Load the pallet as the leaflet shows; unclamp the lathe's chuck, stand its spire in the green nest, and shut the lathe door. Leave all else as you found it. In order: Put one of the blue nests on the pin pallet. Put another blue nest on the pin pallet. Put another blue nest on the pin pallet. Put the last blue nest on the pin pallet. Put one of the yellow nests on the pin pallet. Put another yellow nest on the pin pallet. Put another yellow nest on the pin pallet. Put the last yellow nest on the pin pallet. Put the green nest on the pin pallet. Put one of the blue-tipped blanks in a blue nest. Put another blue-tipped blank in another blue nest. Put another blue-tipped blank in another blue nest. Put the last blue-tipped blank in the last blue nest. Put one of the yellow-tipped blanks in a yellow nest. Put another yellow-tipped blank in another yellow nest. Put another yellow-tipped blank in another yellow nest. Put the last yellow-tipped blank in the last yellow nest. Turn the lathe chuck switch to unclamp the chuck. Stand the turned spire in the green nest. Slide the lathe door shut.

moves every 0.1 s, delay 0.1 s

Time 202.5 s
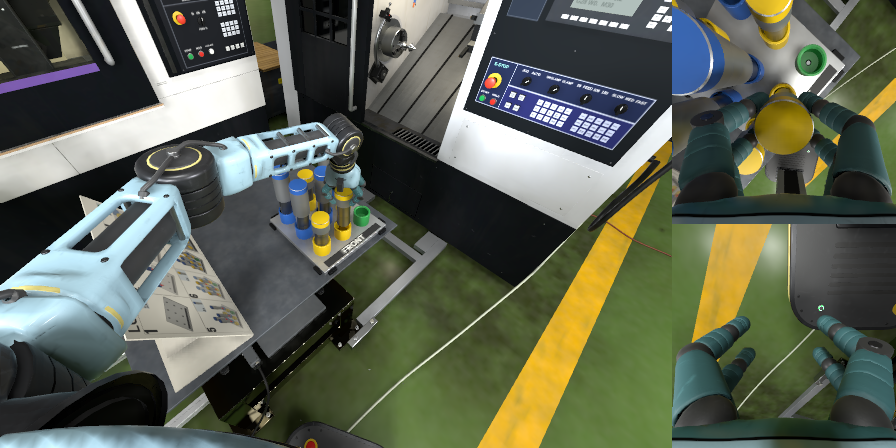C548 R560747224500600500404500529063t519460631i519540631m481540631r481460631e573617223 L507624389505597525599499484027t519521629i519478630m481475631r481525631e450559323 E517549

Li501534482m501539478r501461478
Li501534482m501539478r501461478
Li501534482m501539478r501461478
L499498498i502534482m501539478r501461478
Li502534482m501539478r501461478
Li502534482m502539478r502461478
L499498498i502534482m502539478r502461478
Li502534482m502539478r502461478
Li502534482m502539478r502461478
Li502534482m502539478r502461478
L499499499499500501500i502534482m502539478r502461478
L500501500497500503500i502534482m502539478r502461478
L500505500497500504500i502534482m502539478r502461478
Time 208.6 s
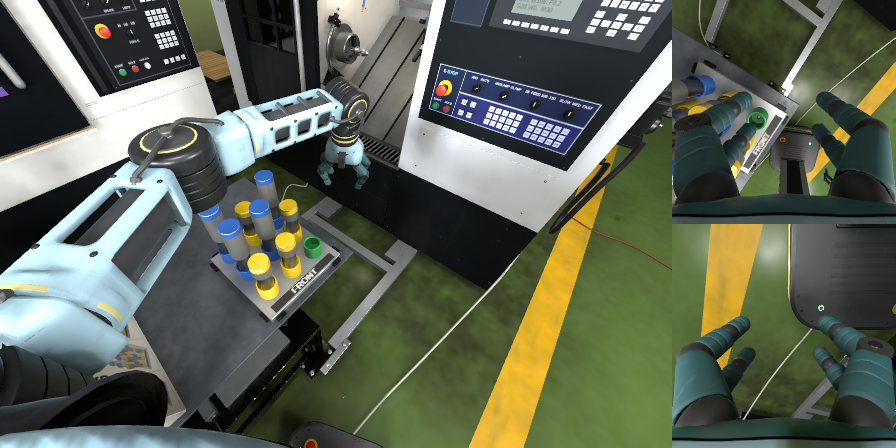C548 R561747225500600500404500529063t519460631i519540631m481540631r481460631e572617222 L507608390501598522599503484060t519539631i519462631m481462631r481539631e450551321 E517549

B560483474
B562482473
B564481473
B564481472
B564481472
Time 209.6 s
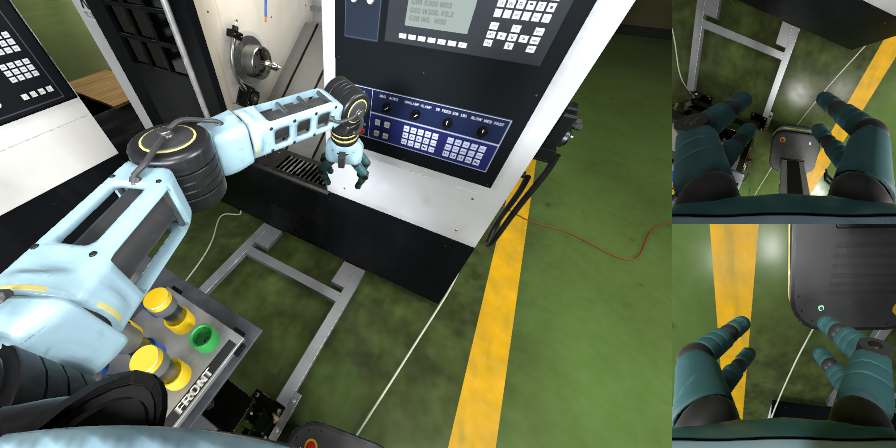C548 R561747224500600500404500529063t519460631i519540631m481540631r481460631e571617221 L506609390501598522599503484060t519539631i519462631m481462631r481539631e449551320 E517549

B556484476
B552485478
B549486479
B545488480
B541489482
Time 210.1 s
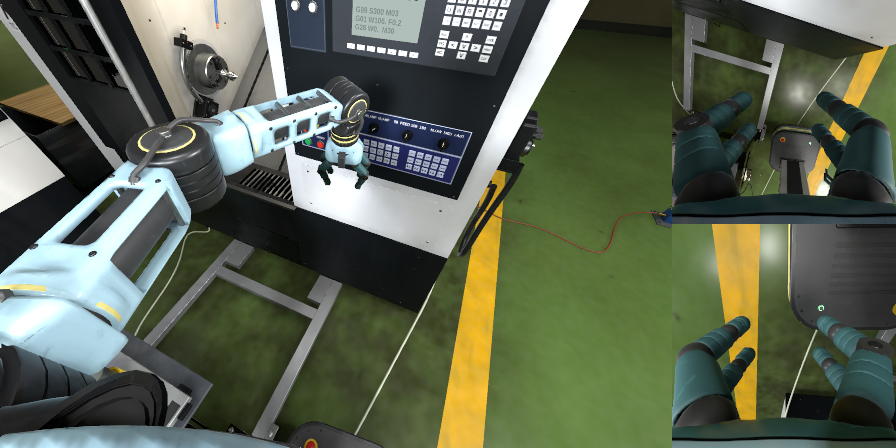C548 R560747224500600500404500529063t519460631i519540631m481540631r481460631e571617221 L506608390501598522599503484060t519539631i519462631m481462631r481539631e449551320 E517549

L499499498 B536490484
B531491487
B526493489
B521494491
B516496493
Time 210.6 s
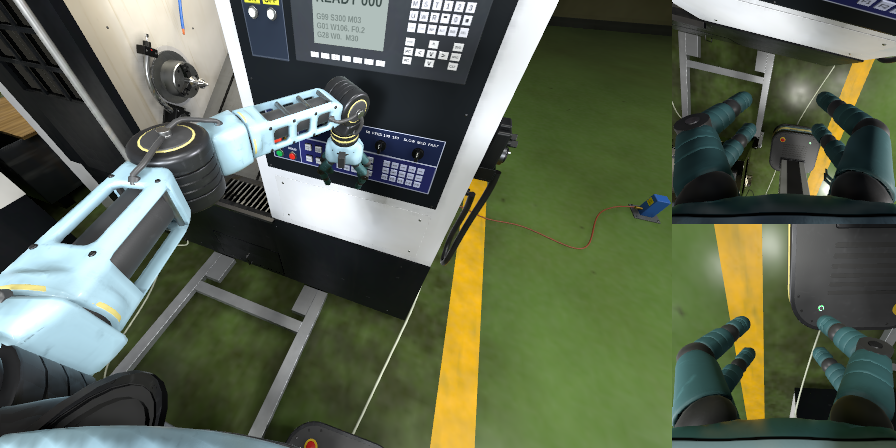C548 R560748224500600500404500529063t519460631i519540631m481540631r481460631e572617222 L506608390501598522599503484060t519539631i519462631m481462631r481539631e450551322 E517549

B510497496
hold
hold
hold
E493494
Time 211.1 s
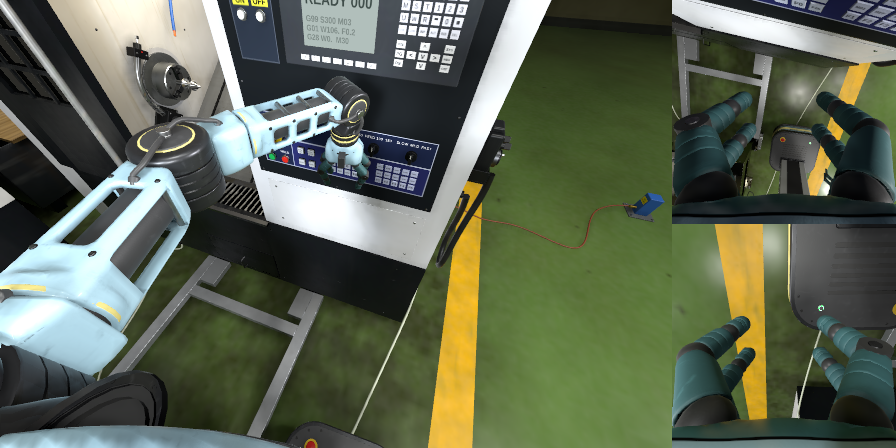C548 R560748224500600500404500529063t519460631i519540631m481540631r481460631e573617223 L506608390501598522599503484060t519539631i519462631m481462631r481539631e451551323 E517549

E473477
E448456
E432444
E438449
hold
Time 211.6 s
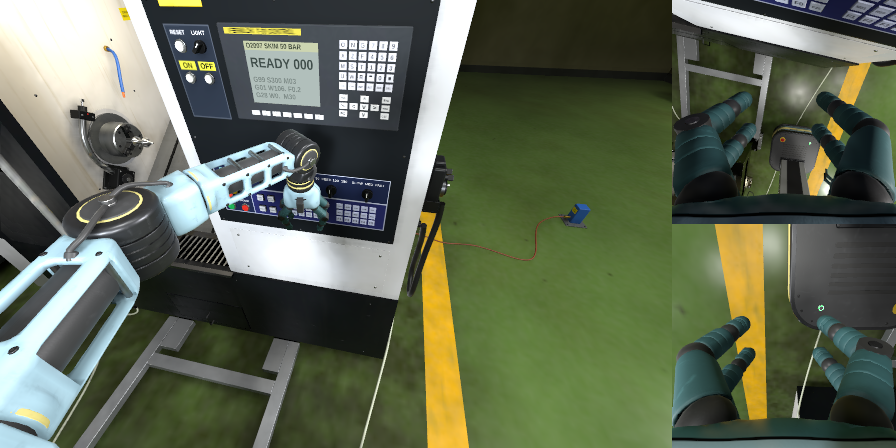C538 R561750234500600500400500510063t519460631i519540631m481540631r481460631e573620235 L475611385497598521600503504060t519539631i519462631m481462631r481539631e435554309 E506539

hold
hold
hold
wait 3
L501500498500500499500
L509503498501498495500
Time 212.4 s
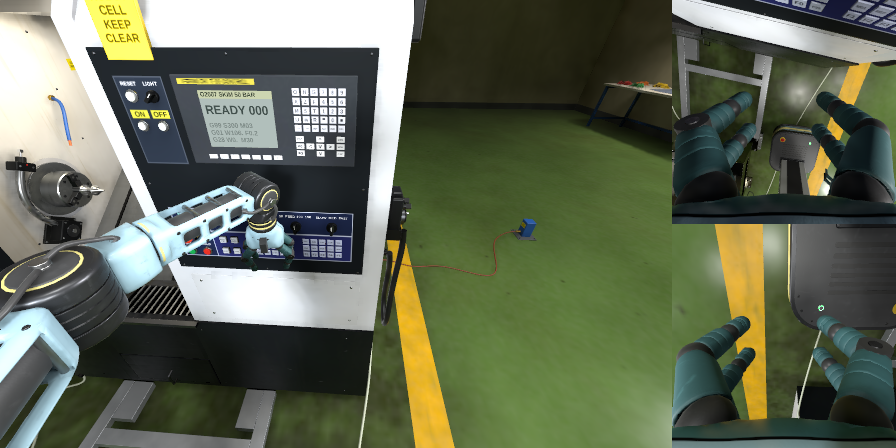C534 R561752239500600500400500500063t519460631i519540631m481540631r481460631e573622242 L460613381494598521599503514060t519539631i519462631m481462631r481539631e427556301 E500534

L524509497501494487500
L544514495502489476500
L564515493501482463500
L581510491498473449500
L590495490493464436500e488545489
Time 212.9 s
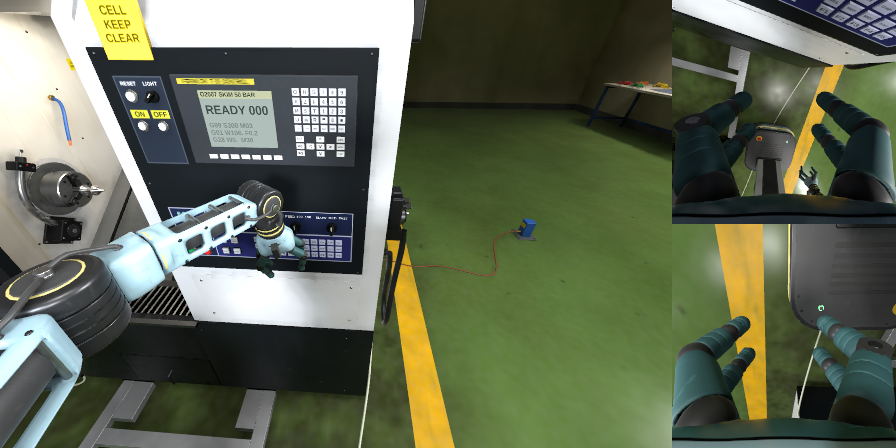C534 R561752239500600500400500500063t519460631i519540631m481540631r481460631e573622242 L472617380513596523595482524060t519538631i519462631m481462631r481538631e427560301 E500534

L588475492486455424500e485553484
L572452497476448415500e482556478
L544436504465444409500e481557472
L512431511453445405500e483556468
L482438516444449403500e486554464
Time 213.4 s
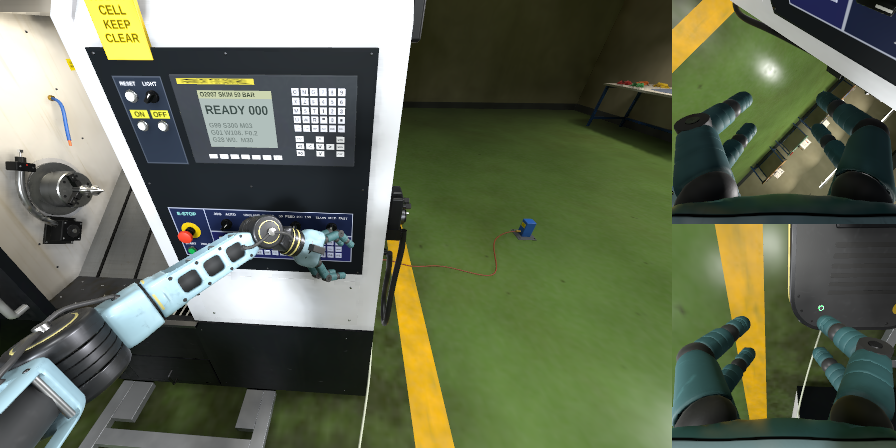C534 R561752239500600500400500500063t519460631i519540631m481540631r481460631e573622242 L506606379576554537513433573060t519538631i519462631m481462631r481538631e421579295 E500534

L456454519438455402500e489551462
L439473519436462402500e492547460
L426493517437467403500e495544459
L419509513441472405500
L416523508448474409500
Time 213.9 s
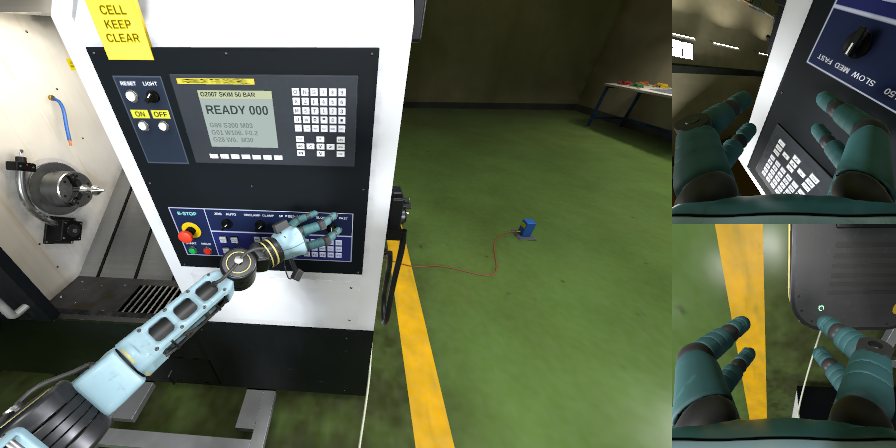C534 R561752239500600500400500500063t519460631i519540631m481540631r481460631e573622242 L491588387569493572440550562060t519538631i519462631m481462631r481538631e415597281 E500534

L417532502455476414500e501531460
L422538497462477421500e501526463
L429539492470478430500e500520467
L439538490477479441500e501517472
L451532489483482453500e502513477
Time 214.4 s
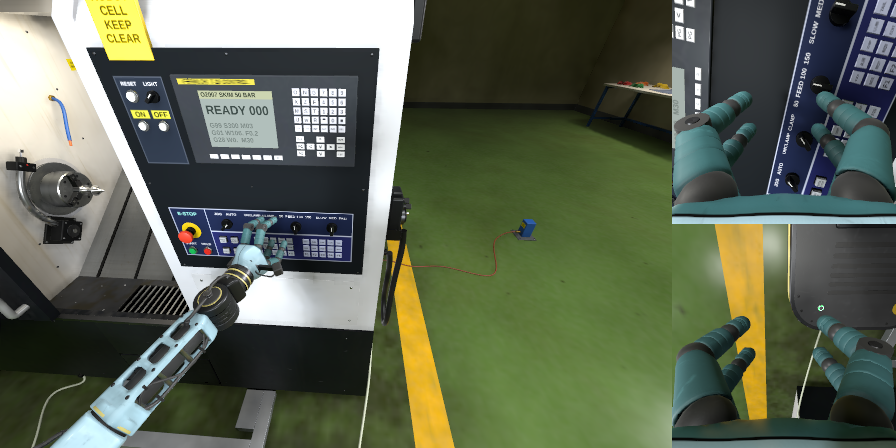C534 R561752239500600500400500500063t519460631i519540631m481540631r481460631e573622242 L459599389527491596529596501060t519538631i519462631m481462631r481538631e413608266 E500534

L464525490488486466500e502509483
L478515493493491478500
L489508496496495489500
hold
hold
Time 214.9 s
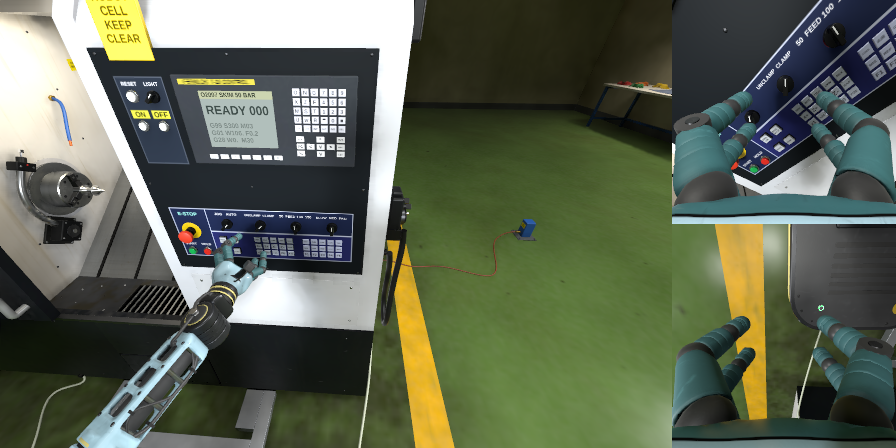C534 R561752239500600500400500500063t519460631i519540631m481540631r481460631e573622242 L444609386507500600570571495060t519538631i519462631m481462631r481538631e414611259 E500534

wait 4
L501499499
hold
hold
hold
L501500509t500492500i500508500m500508500r500492500
L501502521t500488500i500512500m500512500r500488500
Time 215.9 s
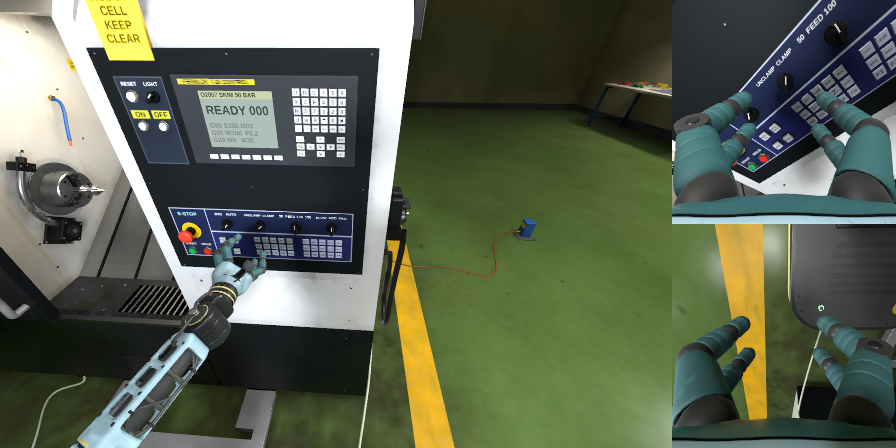C534 R561752239500600500400500500063t519460631i519540631m481540631r481460631e573622242 L444610386506500600571571495060t519538631i519462631m481462631r481538631e414611259 E500534

L501504536t500488500i500512500m500512500r500488500
L501505546t500489500i500512500m500512500r500488500
L501504546t500493498i500510498m500510498r500490498
L501502541t500496500i500503500m500504500r500496500
L502501532t500493498i500509497m500510497r500490497
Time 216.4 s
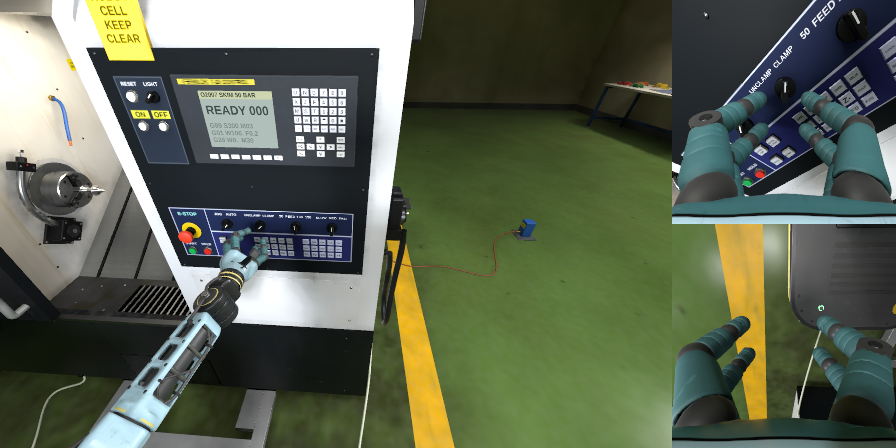C534 R561752239500600500400500499063t519460631i519540631m481540631r481460631e573622242 L444611398506500600570571496032t519524631i519476631m481476631r481524631e423610270 E500534

L502500525t500485496i500521493m500522492r500479492
L503501516t500498499i500504499m500505499r500495499
Lt500506502i500494503m500493503r500507503
Li500488505
Li500491503
